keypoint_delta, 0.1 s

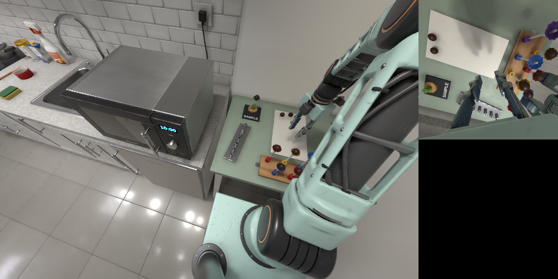R 400 549 399, 2 100 -1, 29 -2 -96, 38. Camera 723, 0 85 53, 100 0 0

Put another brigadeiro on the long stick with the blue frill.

R509521543504499504504501504
